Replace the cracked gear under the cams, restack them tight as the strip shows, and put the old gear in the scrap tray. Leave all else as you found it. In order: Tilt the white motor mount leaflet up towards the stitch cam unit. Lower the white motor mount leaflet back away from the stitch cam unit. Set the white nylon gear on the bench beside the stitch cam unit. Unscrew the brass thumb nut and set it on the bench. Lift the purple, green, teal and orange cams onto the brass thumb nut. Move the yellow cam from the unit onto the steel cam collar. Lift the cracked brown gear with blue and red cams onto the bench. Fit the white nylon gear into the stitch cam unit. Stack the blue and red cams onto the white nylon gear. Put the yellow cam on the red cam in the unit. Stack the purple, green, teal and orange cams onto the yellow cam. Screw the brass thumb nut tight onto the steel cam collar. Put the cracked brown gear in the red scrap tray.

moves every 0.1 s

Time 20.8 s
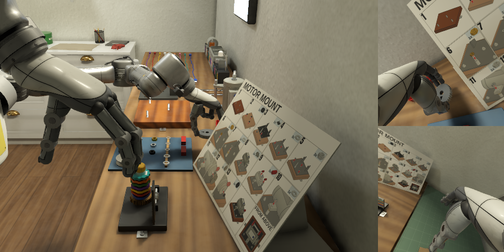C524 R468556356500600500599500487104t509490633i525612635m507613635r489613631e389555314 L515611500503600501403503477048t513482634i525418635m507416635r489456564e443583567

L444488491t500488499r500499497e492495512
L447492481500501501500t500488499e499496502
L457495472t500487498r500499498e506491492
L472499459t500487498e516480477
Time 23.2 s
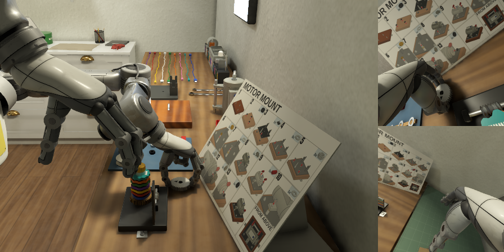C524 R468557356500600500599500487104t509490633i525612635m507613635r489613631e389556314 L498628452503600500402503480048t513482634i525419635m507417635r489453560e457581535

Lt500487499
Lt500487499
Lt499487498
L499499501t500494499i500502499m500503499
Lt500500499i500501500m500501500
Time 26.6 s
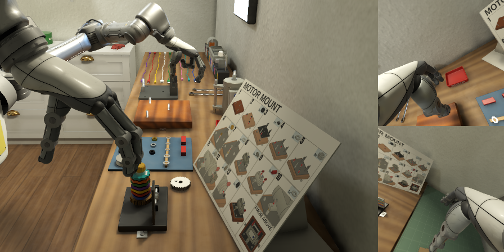C524 R468556356500600500599500487104t509490633i525612635m507613635r489613631e389555314 L501581543502600500402502480063t512489634i526410635m507409635r489457571e410555595

L500497506
hold
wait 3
L498499499
hold
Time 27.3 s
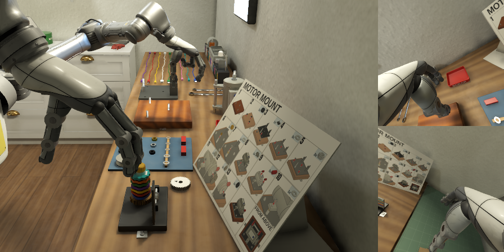C524 R468556356500600500599500487104t509490633i525612635m507613635r489613631e389555314 L501581543502600500402502480063t512489634i526410635m507409635r489457571e409555596

hold
hold
L499499499
Rr500491501
Rr499460495 L499499500
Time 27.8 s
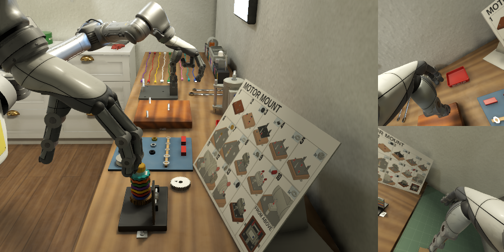C524 R468556356500600500599500487104t509490633i525612635m507613635r489611632e389555314 L501581543502600500402502480063t512489634i526410635m507409635r489457571e409555596

Ri501500500r500434467
Rr500443446
Rr502472451
Rr501494473
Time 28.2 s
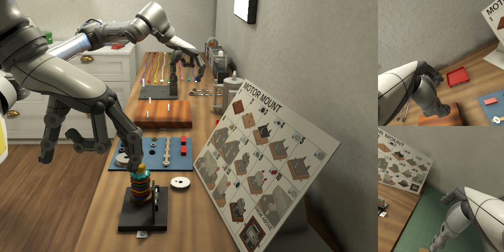C524 R468556356500600500599500487104t509490633i526612635m507613635r489543579e389555314 L501581543502600500402502480063t512489634i526410635m507409635r489457571e409555596

Rr501500490
Rr500500495
Rr500501497
R500500503502500499500
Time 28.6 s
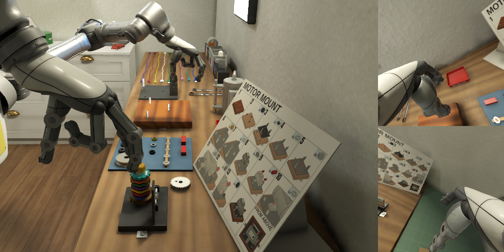C524 R468556356500600500599500487104t509490633i526612635m507613635r489543572e389555314 L501581543502600500402502480063t512489634i526410635m507409635r489457571e409555596

R502501508505501498500
R503503513509501498500
R504503519512502497500e502505500
R506504525516502497500e501507499
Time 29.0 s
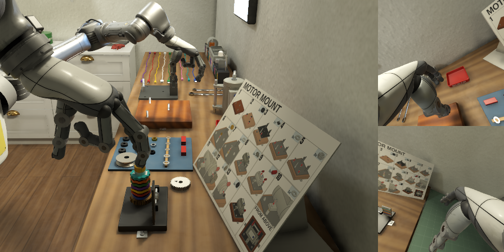C524 R470558362503599512599498486104t509490633i526612635m507613635r489544572e389558314 L501581543502600500402502480063t512489634i526410635m507409635r489457571e409555596

R506503530521503497500e501511498
R505502534526504497500e502515498
R504500538531505498500e500517497
R502496541535506501500e500518497
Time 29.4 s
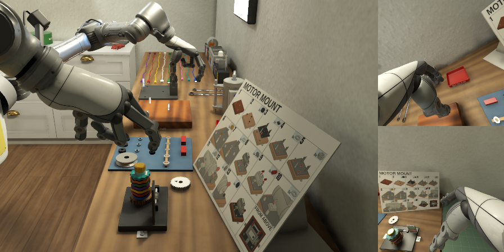C524 R473558380509585551598503479104t509490633i526612635m507613635r489544572e389563313 L501581543502600500402502480063t512489634i526410635m507409635r489457571e409555596

R500491542540507504500e500520497
R499486540545508507500e499521497
R497480536549508511500e499525497
R496475529553509515500e498525498
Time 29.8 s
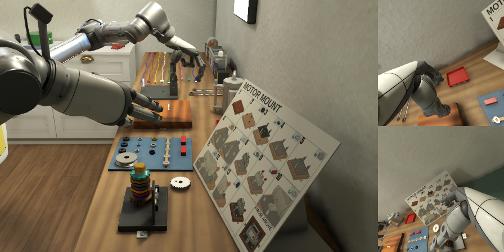C524 R473551397510545589594525477104t509490633i526612635m507613635r489544572e389571311 L501581543502600500402502480063t512489634i526410635m507409635r489457571e409555596

R496470521557509520500e495527496
R498465509560508525500e495526497
R500463496562506529500e493526497
R502463483564505532500e491525497
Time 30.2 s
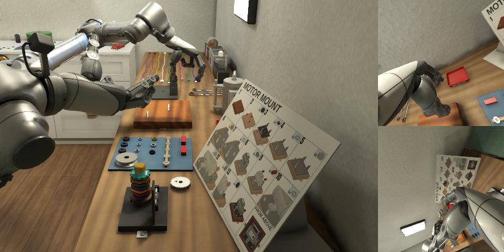C524 R473532401523458588571569514104t509490633i526612635m507613635r489544572e385580310 L501581543502600500402502480063t512489634i526410635m507409635r489457571e409555596

R506463472567503535500e493524498
R509465463570499538500e494521499
R514470457574495540500
R519477457576492541500
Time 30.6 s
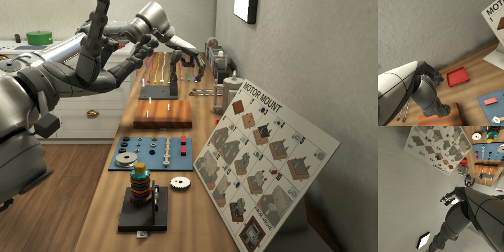C524 R480516382560423520532546583104t509490633i526612635m507613635r489544572e382587309 L501581543502600500402502480063t512489634i526410635m507409635r489457571e409554596

R526491465574490541500
R531504479568489541500e521505510
R534517497561489541500
R534531515553489541500
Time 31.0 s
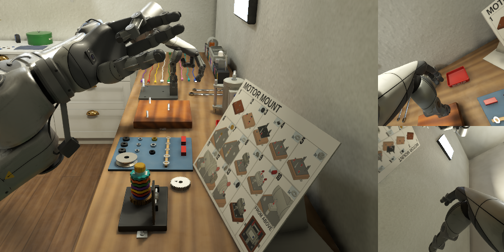C524 R496522374595477479513466593104t509490633i526612635m507613635r489544572e389589312 L501581543502600500402503480063t512489634i526410635m507409635r489457571e409555596

R529541529546491542500e532497517
R522550540539492543500e531496518
R513555549532493544500e531491519
R503557553524494543500e529489519
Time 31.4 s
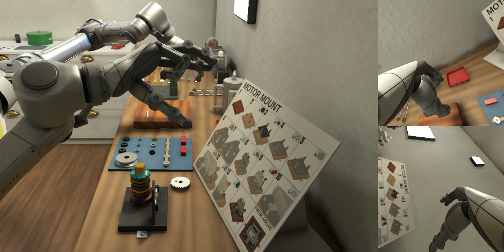C524 R505547392589545495537436567104t509490633i526612635m507613635r489544572e402587319 L501581543502600500402503480063t512489634i526410635m507409635r489457571e409555596

R492557554517495542500e528489520
R483554551512496540500e525487519
R476551548507496537500e522489518
R472545542502496533500e521490519
